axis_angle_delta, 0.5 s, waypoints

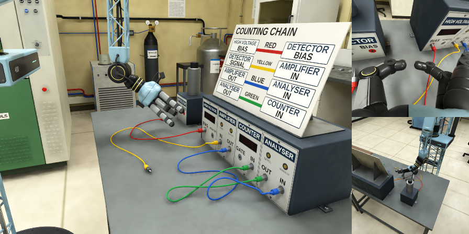R 697 30 89, 76 -24 -60, -19 -97 15, 17, tips 0 -22 158, 30 123 158, 0 19 160, -30 123 159. Camera 442 -917 418, 24 91 -33, 97 -26 0

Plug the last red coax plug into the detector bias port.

position: -4.9 16.9 -3.9; rotation: 0.00 0.11 -0.99 12.0; gripper: 1.8; thumb: 0.0 0.0 0.0; index: 0.0 0.2 -0.2; middle: 0.0 0.1 0.0; ring: 0.0 0.3 -0.3
